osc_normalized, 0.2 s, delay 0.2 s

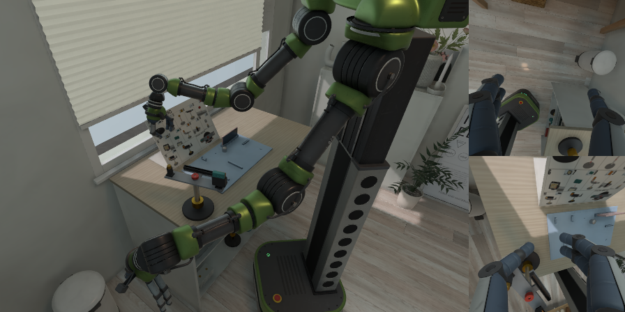R 683 -255 1109, -15 -23 -96, -64 -72 27, 40, tips 0 -29 146, 12 28 147, -12 28 147. L 670 437 1020, 9 3 -100, 79 -61 6, 126, tips 0 75 145, 12 -74 147, -12 -74 147. Base. Camera 465 862 1803, -7 -79 -60, -100 9 1

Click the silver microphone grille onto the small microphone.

[-0.157, -0.253, -0.002, 0.039, -0.040, -0.111, 0.36, 0.000, 0.000, 0.000, 0.000, 0.000, 0.000, 0.000, 0.000, 0.000, 0.000, 0.000, 0.000, 0.000, 0.000, 0.000, -1.00, 0.000, 0.000, 0.000, 0.000, 0.000, 0.000, 0.000, 0.000, 0.000, 0.000, 0.000, 0.000]
